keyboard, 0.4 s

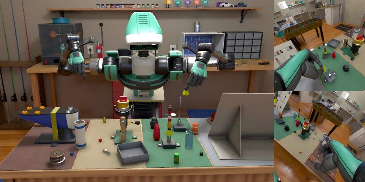R -283 302 1268, 16 99 4, 22 0 -97, 17, tips 15 24 124, 15 70 126, 7 43 74, -10 40 66, -21 39 59. L 237 324 1123, -38 93 5, 16 1 99, 2, tips 16 -35 124, 17 -58 125, 6 -45 63, -10 -43 56, -22 -42 51. Base. Camera 545, 0 29 96, 100 1 0

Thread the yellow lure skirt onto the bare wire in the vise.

L> a20 f4 w2 x2
